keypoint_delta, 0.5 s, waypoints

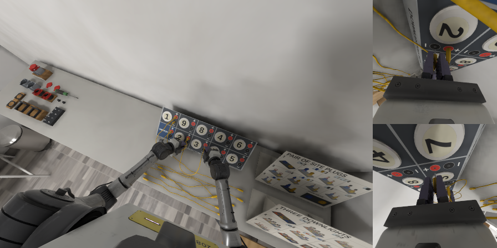R 125 781 135, -21 67 71, -30 65 -70, 11. L -23 809 174, 65 67 34, 29 -65 70, 11. Base. Head 20 69. Camera 913, 0 93 36, 100 0 0

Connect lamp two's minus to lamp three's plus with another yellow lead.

R501506503497507492503493508 L500500501497507492503494506 B500500500 E501500
